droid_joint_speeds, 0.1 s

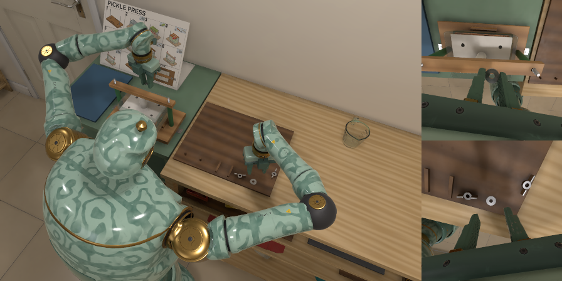R joints 121 47 -110 112 -108 97 -11, 470 -217 96, -1 0 -100, 68 -73 -1, 42. L joints 131 55 -102 104 -113 123 9, 473 288 218, -1 0 -100, 4 -100 0, 22. Torso joints 260. Base. Camera -143 -439 1123, 49 34 -81, 59 -80 2

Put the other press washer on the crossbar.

[0.00, 0.00, 0.00, 0.00, 0.00, 0.00, 0.00, 0.62, 0.00, 0.00, 0.00, 0.00, 0.00, 0.00, 0.00, 1.00, 0.000, 0.000, 0.000, 0.00]
